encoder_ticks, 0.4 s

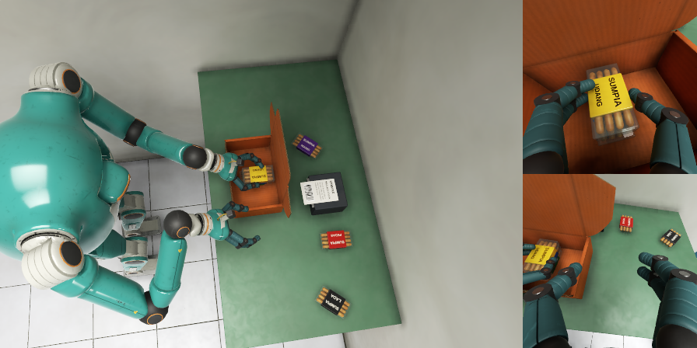R joints 41 29 -16 135 9 -101 118, 514 -177 962, 79 3 -61, 12 -99 12, 81, tips 0 -50 146, 12 48 147, -12 48 147. L joints 38 3 -26 105 -13 -74 109, 572 11 855, 81 -14 -57, -27 -95 -14, 52, tips 0 35 145, 12 -29 146, -12 -39 147. Torso joints 452. Base. Camera 450 -438 2116, 10 33 -94, 99 -16 5
2509,2373,1866,3583,2155,894,3391,81,0,-50,146,12,48,147,-12,48,147,2484,2081,1749,3248,1895,1208,3284,52,0,35,145,12,-29,146,-12,-39,147,452,0,0,2048

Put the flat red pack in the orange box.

2510,2373,1866,3583,2155,894,3391,81,0,-50,146,12,49,147,-12,49,147,2484,2081,1749,3249,1895,1208,3284,67,0,43,145,12,-40,147,-12,-41,147,452,0,0,2048
